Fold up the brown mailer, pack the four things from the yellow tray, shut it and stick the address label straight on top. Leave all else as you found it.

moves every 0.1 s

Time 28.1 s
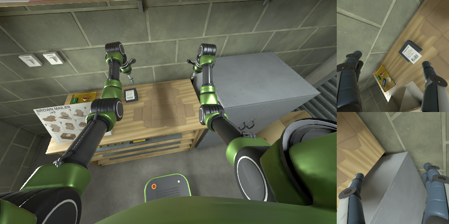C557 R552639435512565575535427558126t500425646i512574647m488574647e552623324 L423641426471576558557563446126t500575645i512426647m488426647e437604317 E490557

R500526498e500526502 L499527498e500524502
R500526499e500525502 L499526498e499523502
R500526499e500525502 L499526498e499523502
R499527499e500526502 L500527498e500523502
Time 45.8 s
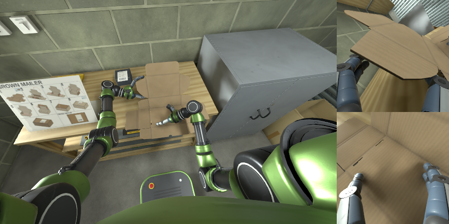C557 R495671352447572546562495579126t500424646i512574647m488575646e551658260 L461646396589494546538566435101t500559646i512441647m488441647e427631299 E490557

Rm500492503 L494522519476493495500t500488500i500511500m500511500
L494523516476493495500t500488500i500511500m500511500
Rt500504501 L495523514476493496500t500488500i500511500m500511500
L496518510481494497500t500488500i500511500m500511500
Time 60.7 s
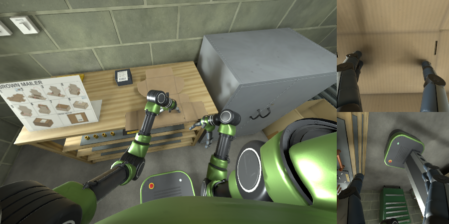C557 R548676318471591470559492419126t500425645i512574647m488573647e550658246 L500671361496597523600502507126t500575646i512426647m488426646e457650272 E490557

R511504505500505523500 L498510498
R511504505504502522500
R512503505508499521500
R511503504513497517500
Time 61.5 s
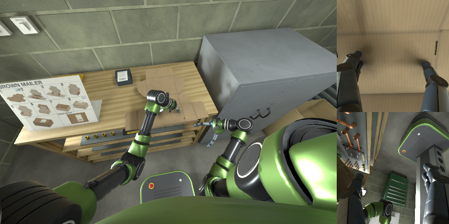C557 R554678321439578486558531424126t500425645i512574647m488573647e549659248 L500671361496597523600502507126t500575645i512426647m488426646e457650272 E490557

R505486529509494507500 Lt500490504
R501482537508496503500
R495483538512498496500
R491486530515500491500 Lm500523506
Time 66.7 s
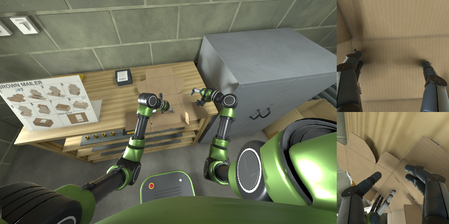C557 R544653378457576548560564452049t500467645i512533646m488534646e557657268 L490671361496595531600503504126t500575645i512426647m488426646e453652267 E490557

R505492521510506507500m500501500
R504494520510506507500t500494501
R503495520509506506500
R502497520509506506500
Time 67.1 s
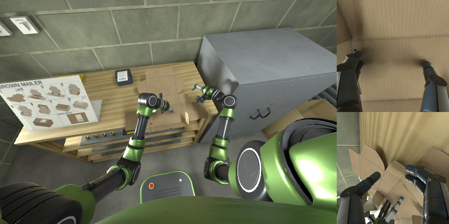C557 R546651385454567558552573456054t500464645i512535646m488535646e557657268 L490671361496595531600503504126t500575645i512426647m488426646e453652267 E490557

R501498522510506506500
R499501523510505507500
R498505525509504507500
R495511525508501507500
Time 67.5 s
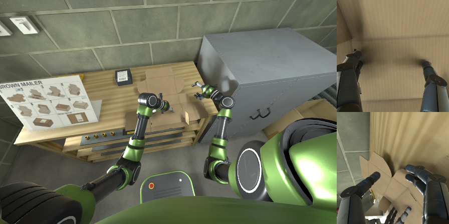C557 R546651392453558567544581461055t500464645i512535646m488535646e557657269 L490671361496595531600503504126t500575645i512426647m488426646e453652267 E490557

R493516524507499506500
R490520521505496505500
R489523518503494504500
R488525516501492503500
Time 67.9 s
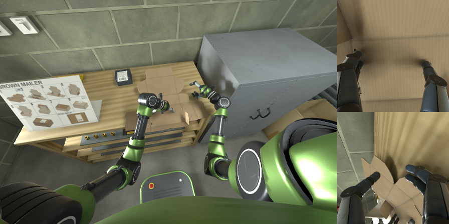C557 R543656400448551569540586467055t500464645i512535646m488535646e557656273 L490671361496595531600503504126t500575645i512426647m488426646e453652267 E490557

R488526514500492503500
R486520508
R484513502500497501500
R483506498
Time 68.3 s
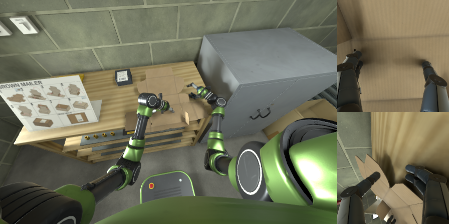C557 R539663403442549565540587470055t500464645i512535646m488535646e558655278 L490671361496595531600503504126t500575646i512426647m488426646e452652267 E490557

R484502496500499500500
R488497496500499499500
R491492495500498499500m500501500
R493487491500497498500
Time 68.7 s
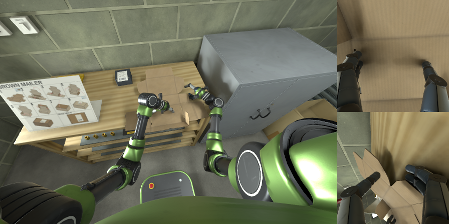C557 R535663402441549564541586471054t500464645i512535646m488535646e557655277 L490671361496595531600503504126t500575645i512426647m488426646e453652267 E490557

R494483486501496498500 Lm500500501
R493481481504493495500
R490479478507490492500
R486479476510488489500
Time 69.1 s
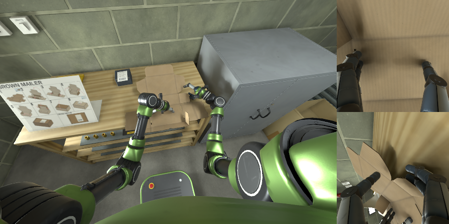C557 R533658397440550562546585476055t500464645i512535646m488536646e557656274 L490671361496595531600503504126t500575646i512426647m488426647e452652267 E490557

R483480475512486487500
R481484474514485486500
R479486475514485487500 Lm500500499
R480491478513487489500
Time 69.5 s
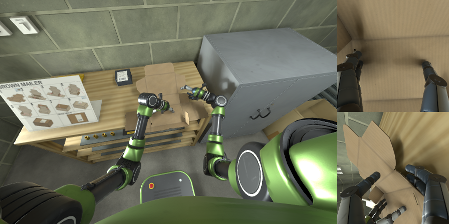C557 R528652389438550560561579496055t500464645i512535646m488537646e556657272 L490671361496595531600503505126t500575646i512426647m488426647e453652267 E490557

R482494482510489490500
R484496485509490491500
R484497487508491492500m500498500 Lt500499500
R483498489509492493500
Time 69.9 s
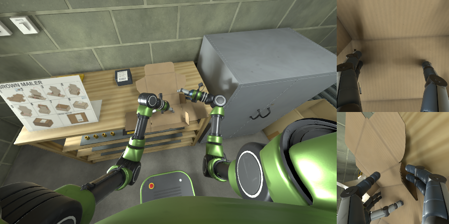C557 R523650384437551558568572512055t500464645i512535646m488537646e555657271 L490671361496595531600503504126t500575645i512426647m488426646e453652267 E490557

R482500491509492493500
R481500492509492493500 Lm500501501
R480501493509492492500
R476504493511492492500m500498500
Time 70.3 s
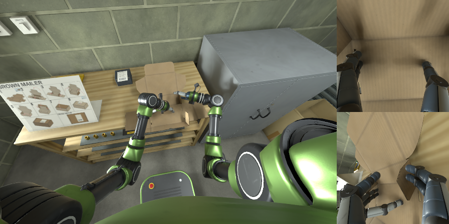C557 R517651381436550558572565525055t500464645i512535646m488536647e554657271 L490671361496595531600503504126t500575645i512426647m488426646e453652267 E490557

R472507494511492492500
R471511496509494495500
R472514499506496497500m500497500
R476517502503499500500
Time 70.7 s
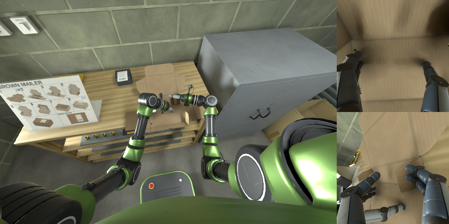C557 R509653380435548559574556536055t500464645i512535646m488535647e553657270 L490671361496595531600503504126t500575645i512426647m488426646e453652267 E490557

R480518504502500501500
R484518504 Lt500499501
R488516504501501501500 Lm500501501
R491514504
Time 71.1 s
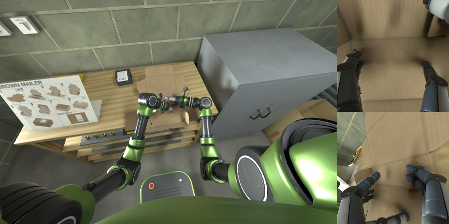C557 R504659381434547559574556537054t500464645i512535646m488534647e552657270 L490671361496595531600503504126t500575645i512426647m488426647e453652267 E490557

R494513503501502501500m500501500
R496509502m500502501 Lm500501500
R499504500500501500500
R507489496499499499500m500503501
